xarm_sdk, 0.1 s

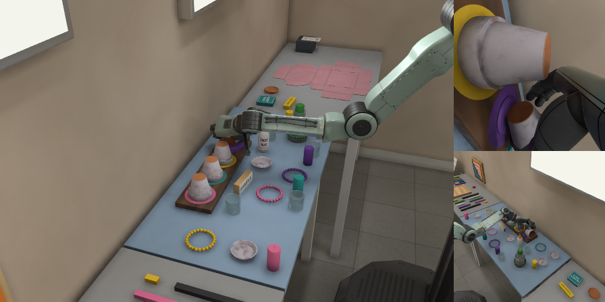R 768 42 879, 8 -76 -64, 99 11 0, 94, tips 19 -1 149, 31 112 150, 8 112 150, -13 48 79. Base. Camera 151 1353 1699, 38 -77 -52, -90 -44 -1
arm.set_servo_cartesian([767.8, 42.3, 879.4, -179.9, 49.9, 96.5])
arm.set_gripper_position(693)
arm.move_thumb(19.4, -0.9, 148.5)
arm.move_index(31.2, 112.0, 150.0)
arm.move_middle(8.1, 112.3, 149.8)
arm.move_ring(-13.4, 48.3, 79.4)
base.move(0.0, 0.0, 0.0)

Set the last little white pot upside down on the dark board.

arm.set_servo_cartesian([767.7, 42.2, 879.5, -179.8, 49.8, 96.5])
arm.set_gripper_position(663)
arm.move_thumb(19.3, 3.1, 148.5)
arm.move_index(31.2, 109.0, 150.0)
arm.move_middle(8.1, 108.3, 149.8)
arm.move_ring(-13.5, 48.3, 79.1)
base.move(0.1, 0.0, 0.0)
